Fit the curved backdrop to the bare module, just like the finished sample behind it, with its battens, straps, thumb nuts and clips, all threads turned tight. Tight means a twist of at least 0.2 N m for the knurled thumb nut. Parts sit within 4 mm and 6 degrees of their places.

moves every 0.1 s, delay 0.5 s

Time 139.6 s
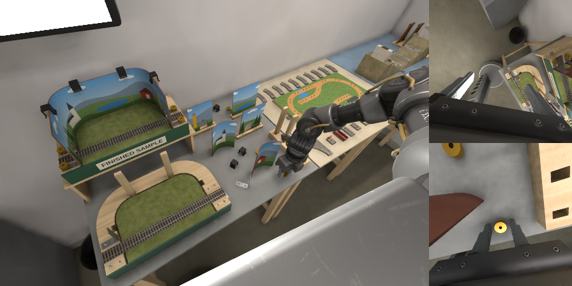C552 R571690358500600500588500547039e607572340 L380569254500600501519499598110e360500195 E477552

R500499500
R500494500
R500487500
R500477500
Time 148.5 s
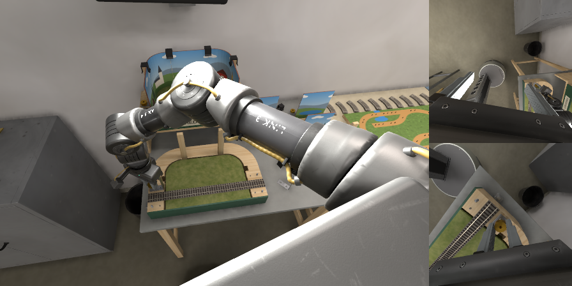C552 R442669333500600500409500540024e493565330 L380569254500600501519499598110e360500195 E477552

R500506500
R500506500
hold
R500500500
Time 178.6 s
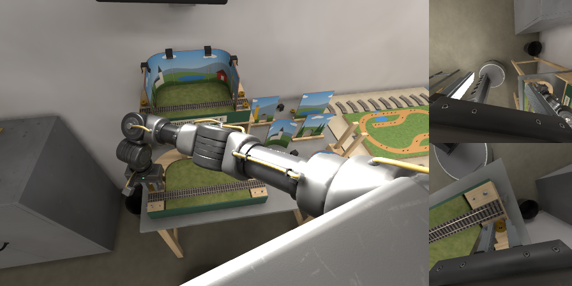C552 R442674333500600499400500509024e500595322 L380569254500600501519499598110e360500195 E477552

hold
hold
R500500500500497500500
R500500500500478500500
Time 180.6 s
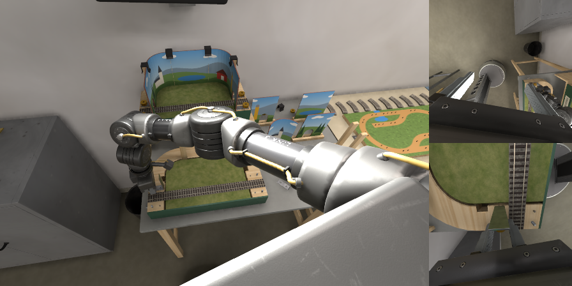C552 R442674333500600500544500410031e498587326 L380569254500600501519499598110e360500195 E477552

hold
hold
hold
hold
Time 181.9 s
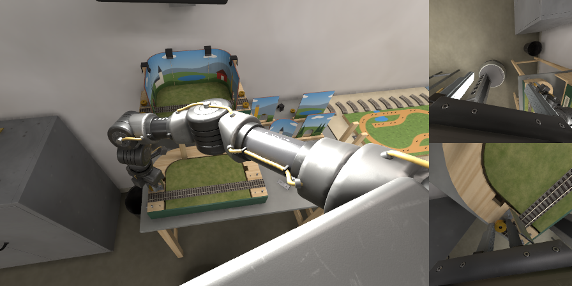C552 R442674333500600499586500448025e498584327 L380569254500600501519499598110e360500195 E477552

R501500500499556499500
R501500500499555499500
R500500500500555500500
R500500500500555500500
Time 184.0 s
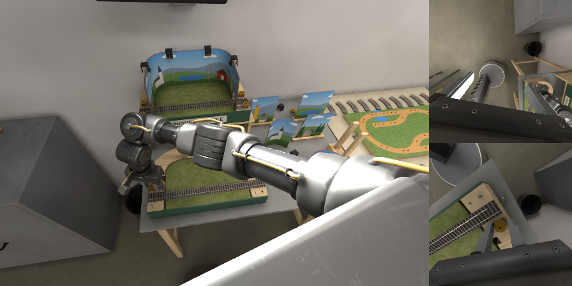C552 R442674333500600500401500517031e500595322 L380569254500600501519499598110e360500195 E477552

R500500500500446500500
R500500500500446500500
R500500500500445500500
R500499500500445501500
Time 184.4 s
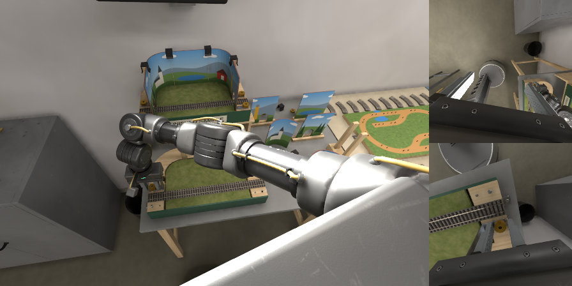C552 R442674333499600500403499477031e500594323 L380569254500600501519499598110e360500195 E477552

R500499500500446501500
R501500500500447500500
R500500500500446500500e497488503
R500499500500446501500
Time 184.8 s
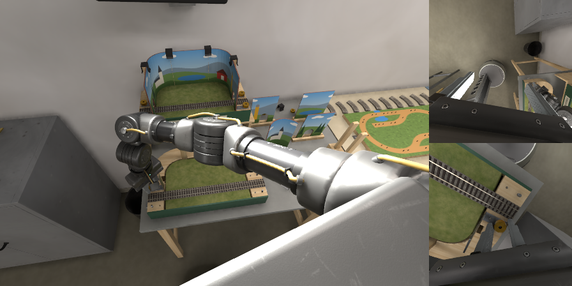C552 R442674333500600500447500415031e499591324 L380569254500600501519499598110e360500195 E477552

R500499500500446500500
R501500500500446500500
R500500500500446501500
R500500500500458501469
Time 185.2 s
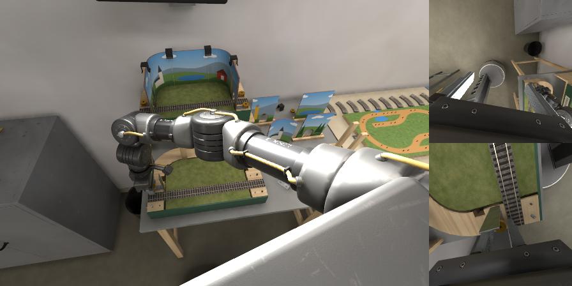C552 R442674333500600499522499403031e499588326 L380569254500600501519499598110e360500195 E477552

R500500500500479500500
R500500500500494500500
hold
hold
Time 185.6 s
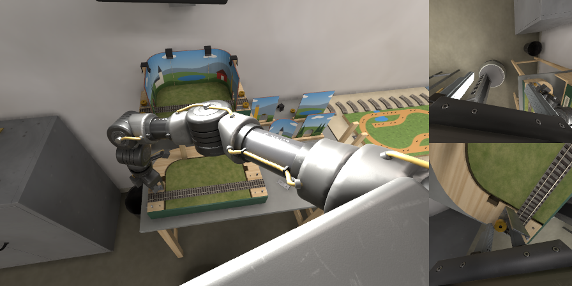C552 R442674333500600499585499447031e497584327 L380569254500600501519499598110e360500195 E477552

hold
R500500500500512500500
R500500500500533500500
R500500500500549500500
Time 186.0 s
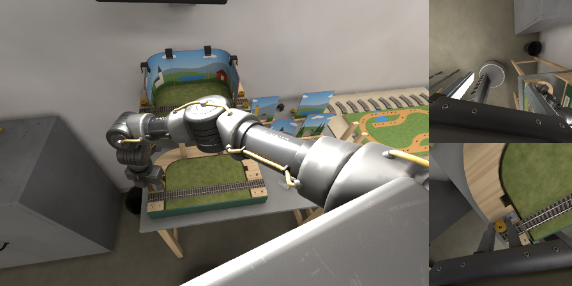C552 R442674333500600499599500483024e497582327 L380569254500600501519499598110e360500195 E477552

R500500501500555500500
R500500500500554500500
R500500500500554499500
R500500500500554499500
R500500500500555499500
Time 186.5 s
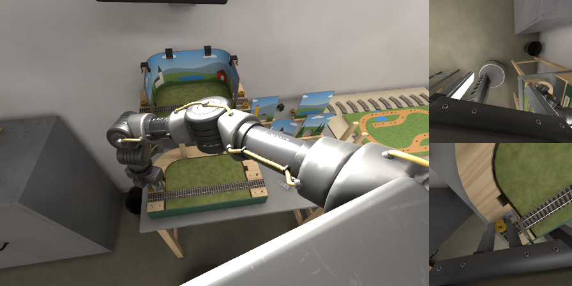C552 R442674333500600499593500464025e498583327 L380569254500600501519499598110e360500195 E477552

R500501500499555500500
R500501500499554500500
R501501499499553500500
R501500499500555500500
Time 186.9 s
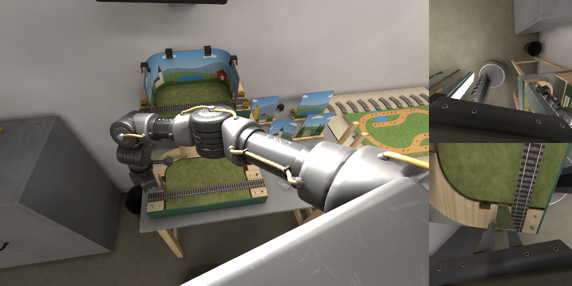C552 R442674333500600500541500409025e499587326 L380569254500600501519499598110e360500195 E477552

R501500499499555500500
R500500499499554500500e499503498
R500501500499554500500
R500500500500555500500
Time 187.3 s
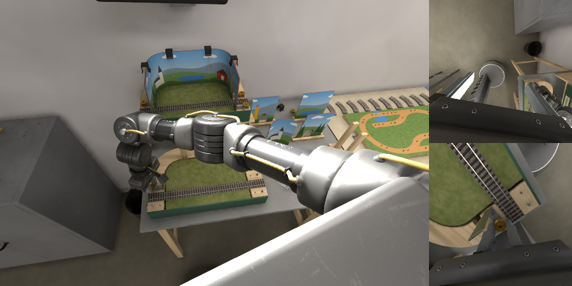C552 R442674333500600500465500407025e499591325 L380569254500600501519499598110e360500195 E477552

R500500500500543500500
R500500500500521500500
hold
hold
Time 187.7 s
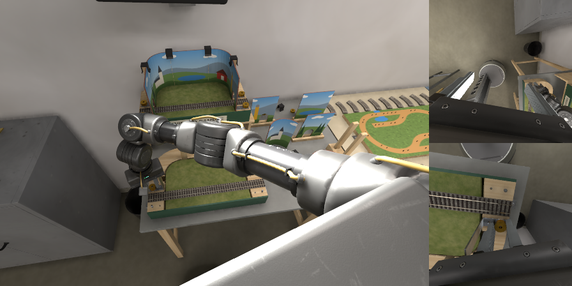C552 R442674333500600500409500459025e500594323 L380569254500600501519499598110e360500195 E477552

R500501500500501500510
R500501500500501500508
hold
hold
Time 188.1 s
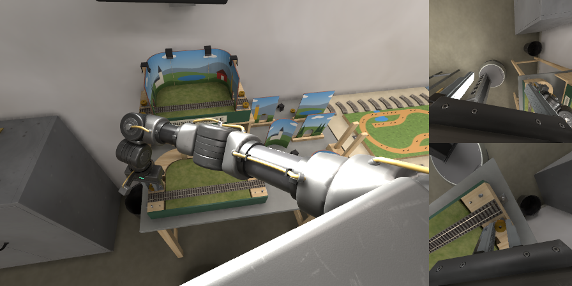C552 R442674333500600500401500515024e500595322 L380569254500600501519499598110e360500195 E477552

hold
hold
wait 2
R500500500500496500500
R500500500500478501500
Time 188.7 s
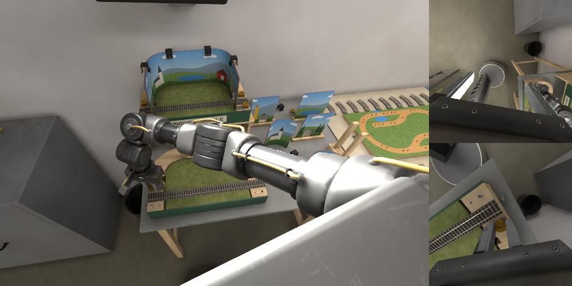C552 R442674333500600500401500516023e500595322 L380569254500600501519499598110e360500195 E477552

R500500500500458501500
R501500501500448500500
R500500501500446500500
R499500500500446500500
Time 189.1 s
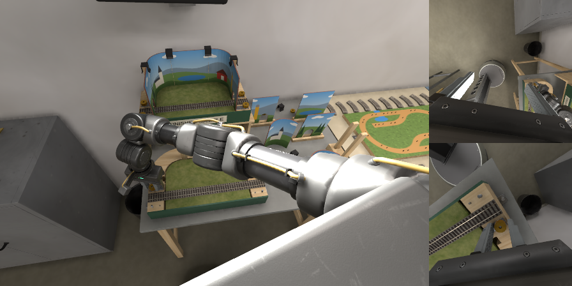C552 R442674333500600500401500516031e500595322 L380569254500600501519499598110e360500195 E477552

R500500500500446500500
R500499500500446500500
R500499500500446500500
R500499500500446501500
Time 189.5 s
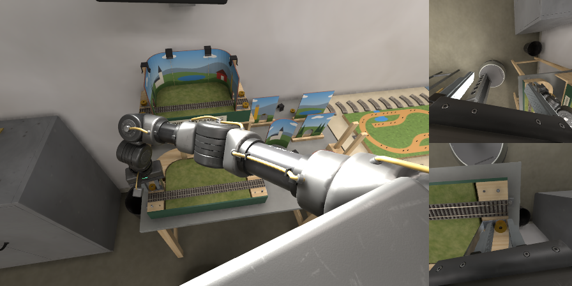C552 R442674333500600500409500458031e500594323 L380569254500600501519499598110e360500195 E477552

R500500500500446501500
R501500500500446500500
R500500500500446500500
R500500500500446500500
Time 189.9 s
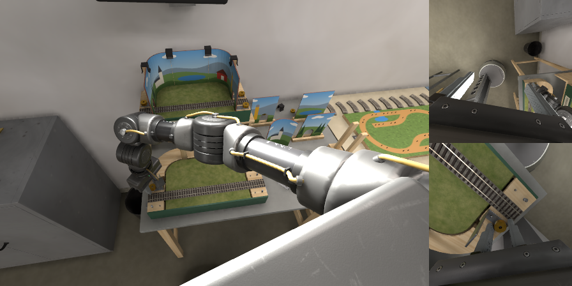C552 R442674333500600500465500406031e499591324 L380569254500600501519499598110e360500195 E477552

R500499500500446500500
R500499500500446501500e498487505
R501500500500449501469
R501500500500468500500
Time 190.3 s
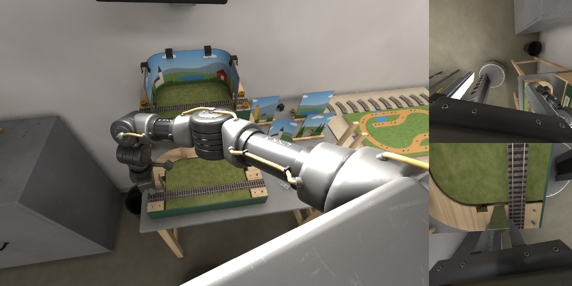C552 R442674333500600500542500409031e499588326 L380569254500600501519499598110e360500195 E477552

hold
R500500500500498500500
R500500500500504500500
R500500500500522500500
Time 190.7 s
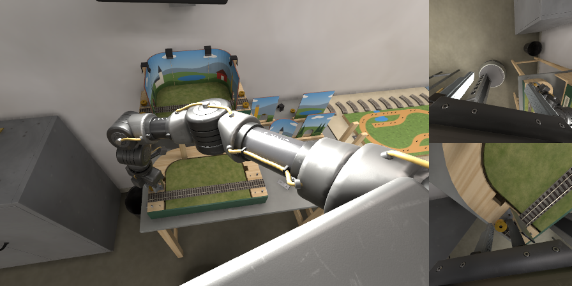C552 R442674333500600499594500465031e497584327 L380569254500600501519499598110e360500195 E477552

R500500500500542500500
R500500500500552500500
R500500500500555500500
R500500500500555500500
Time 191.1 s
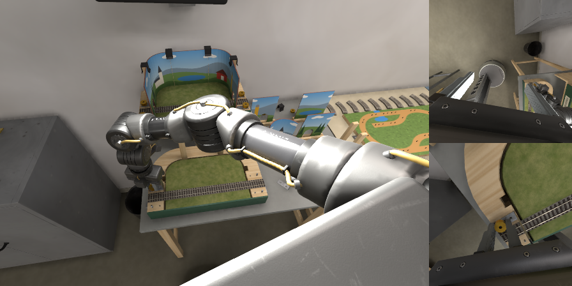C552 R442674333500600499599500484023e497582328 L380569254500600501519499598110e360500195 E477552

R500500500500554499500
R500501500499554499500
R500501500500554500500
R501501500500554500500
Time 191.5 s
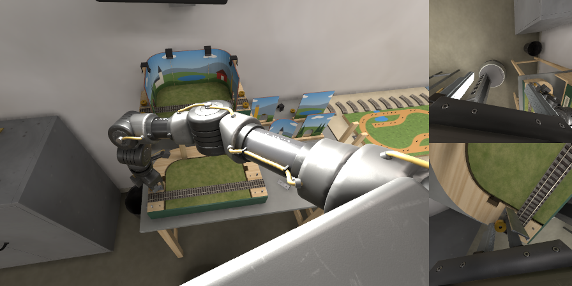C552 R442674333500600500573500432024e498585327 L380569254500600501519499598110e360500195 E477552

R501500500499554499500
R501500499499555499500
R500500500500555500500
R500500499500554500500
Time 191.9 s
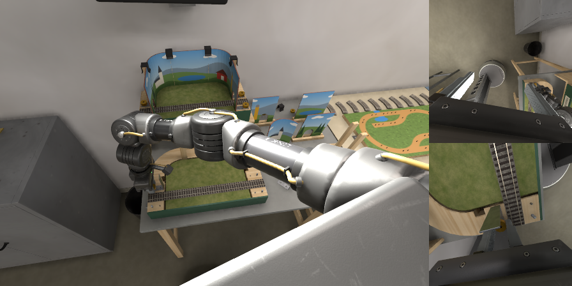C552 R442674333500600500503500400024e499588326 L380569254500600501519499598110e360500195 E477552

R500501500499555500500
R500501500499555500500
R500501499500551500500
R500500499500533500500
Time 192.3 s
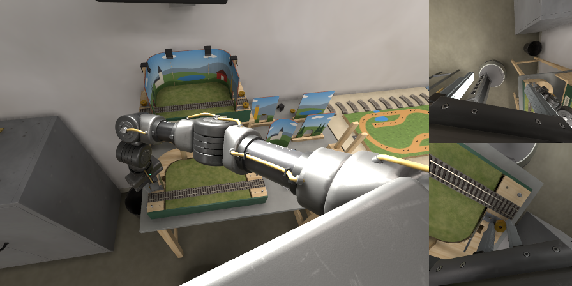C552 R442674333500600500432500427024e499592324 L380569254500600501519499598110e360500195 E477552

hold
hold
hold
R500500500500501500510
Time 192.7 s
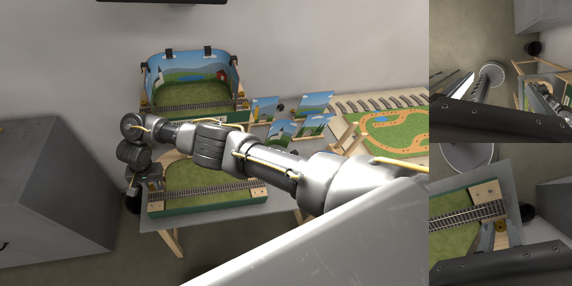C552 R442674333500600500400500497024e500595322 L380569254500600501519499598110e360500195 E477552

R500500500500501500508
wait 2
R500500500500488500500
R500500500500467501500
R500500501500452501500e500491506
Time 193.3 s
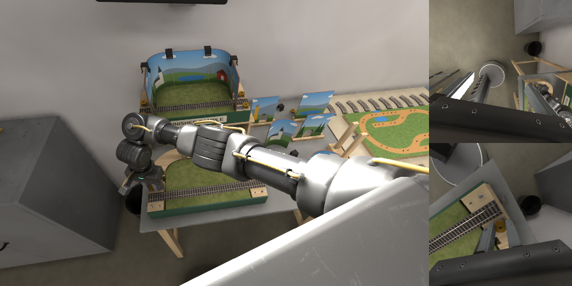C552 R442674333500600500401500515023e500596321 L380569254500600501519499598110e360500195 E477552

R501500501500447500500
R501500500500446500500
R500500499500447500500
R500500500500446501500
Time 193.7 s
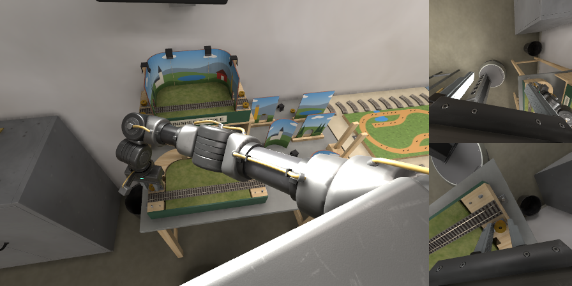C552 R442674333500600500400500510031e500596322 L380569254500600501519499598110e360500195 E477552

R500499500500446501500
R500500500500446500500
R500499500500446500500
R500500500500446500500
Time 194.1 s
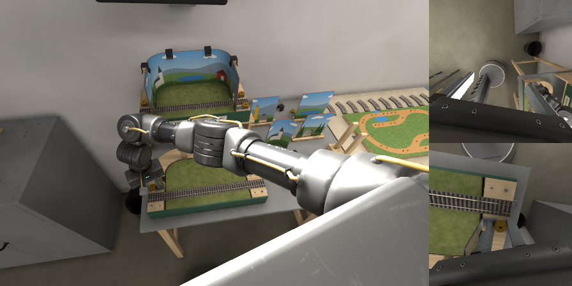C552 R442674333500600499419500441031e499593324 L380570254500600501519499598110e360500195 E477552

R500500500500446501500
R500500500500446501500
R501500500501446501500
R500499501501446501500
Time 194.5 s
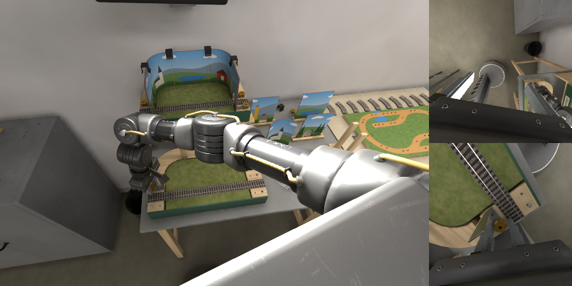C552 R442674333500600499485499401031e499590325 L380570254500600501519499598110e360500195 E477552

R501499500500445500500
R500499500500457500469
R500500499500479500500
R500500500500495500500
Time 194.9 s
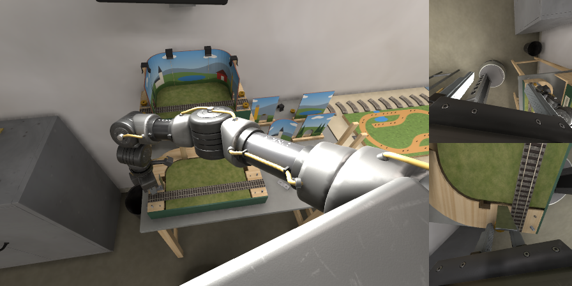C552 R442675333500600499559499419031e498587326 L380570254500600501519499598110e360500195 E477552

hold
R500500500500512500500
R500500500500533500500
R500500500500549500500e502506499
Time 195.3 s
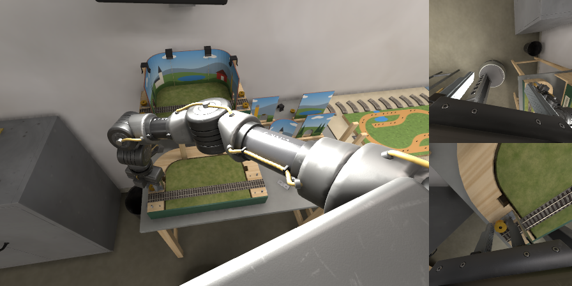C552 R442674333500600499598500480026e497583327 L380569254500600501519499598110e360500195 E477552

R500500500500555500500
R500500500500555500500
R500500500500556499500
R501501500500555499500
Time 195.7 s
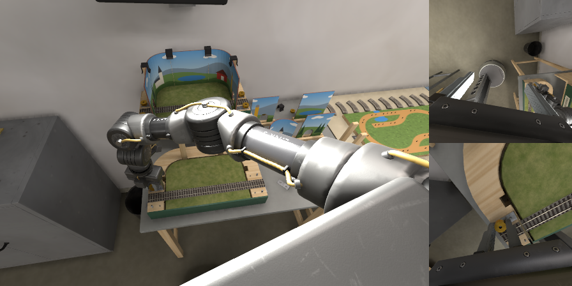C552 R442674333500600499598500479024e497583327 L380569254500600501519499598110e360500195 E477552

R500501500500555500500
R501501500499555500500
R501500500499554500500
R501500500499555500500
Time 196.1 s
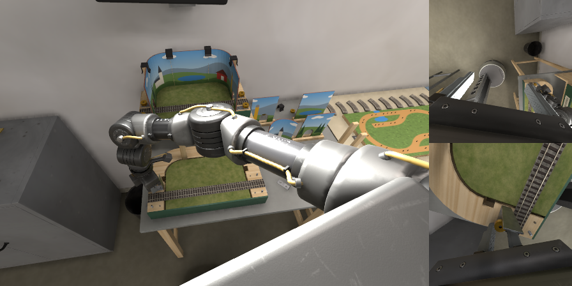C552 R442674333499600500558500419024e499586327 L380569254500600501519499598110e360500195 E477552

R500500500500555500500
R500501500500555499500
R500501499499555500500
R500500499499555500500
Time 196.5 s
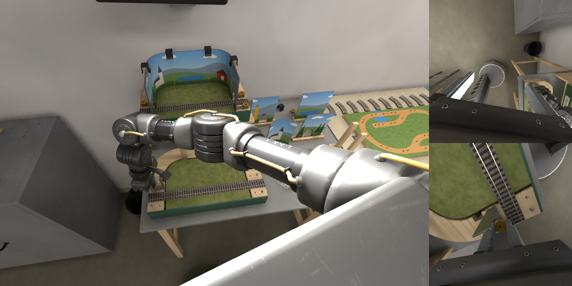C552 R442674333500600500482500402024e499590325 L380569254500600501519499598110e360500195 E477552

R500500499499555500500
R500500500500543500500
R500500500500522500500
hold
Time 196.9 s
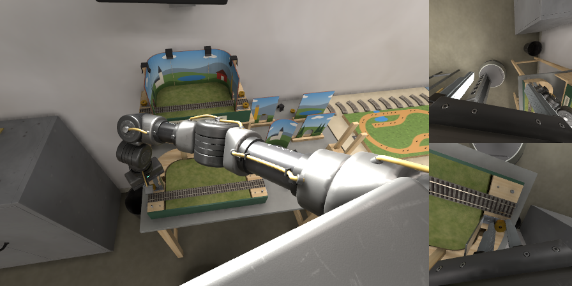C552 R442674333500600500417500444024e499593323 L380569254500600501519499598110e360500195 E477552

hold
hold
R500500500500501500510
R500500500500501500508
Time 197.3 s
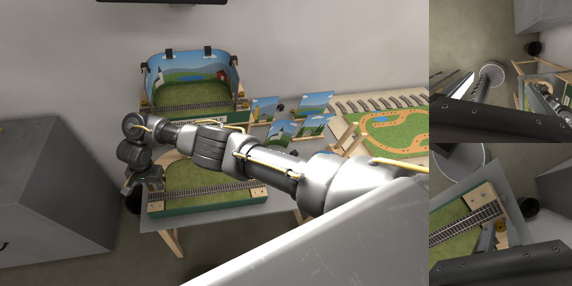C552 R442674333500600499401500513024e500596321 L380569254500600501519499598110e360500195 E477552

hold
hold
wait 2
R500500500500487500500
R500500500500464501500
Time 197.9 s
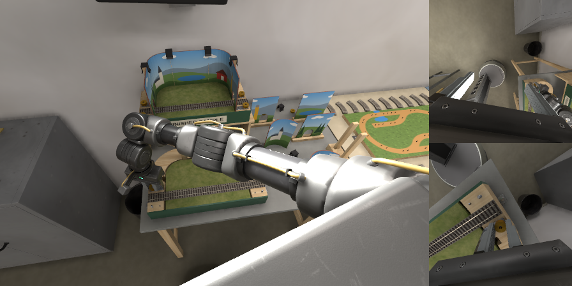C552 R442674333500600499402500518025e500596321 L380569254500600501519499598110e360500195 E477552

R500500500500446501500e500491507
R501500500500441500500
R500500501501439500500
R500500500500440501500
R500500500500453501469
